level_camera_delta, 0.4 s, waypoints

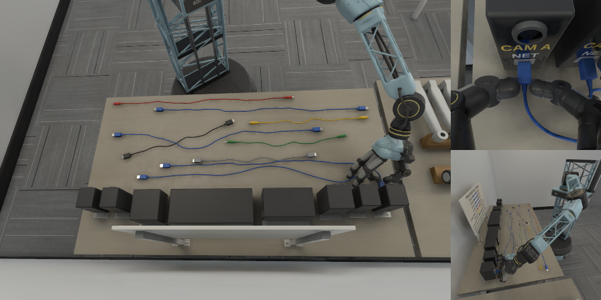R 491 933 244, -11 74 -67, -99 -4 12, 9, tips 0 -19 159, 30 95 176, 0 14 161, -30 95 176. Base. Camera 976, -7 92 38, 100 7 0

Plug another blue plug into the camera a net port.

R497500498500500500491t500517490i500500499m500474483r500499501 B500500499
